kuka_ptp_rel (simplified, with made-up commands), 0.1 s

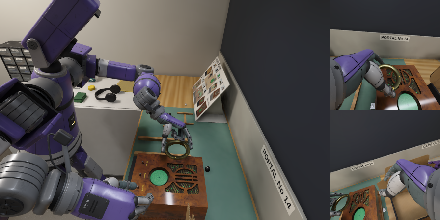R joints 141 103 -102 115 93 -60 60, 420 -390 1254, 35 62 -71, 87 -50 -1, 17, tips 15 24 125, 15 69 126, 6 44 74, -10 40 66. L joints 88 19 -79 107 33 -74 115, 505 -118 1110, 15 -60 -79, -97 -23 -1, 62, tips 15 7 124, 15 -96 125, 7 -45 63, -10 -42 56. Torso joints 514. Base. Camera 483 -619 1641, -5 81 -58, 100 7 2

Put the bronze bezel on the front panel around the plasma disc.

R: PTP_REL {A1 -0.09, A2 0.00, A3 -0.13, A4 -0.01, A5 -0.05, A6 0.10, A7 -0.01}
R: GRIP(17.5)
L: PTP_REL {A1 -0.69, A2 -2.61, A3 -0.95, A4 0.08, A5 -1.39, A6 -1.38, A7 1.67}
L: GRIP(46.9)
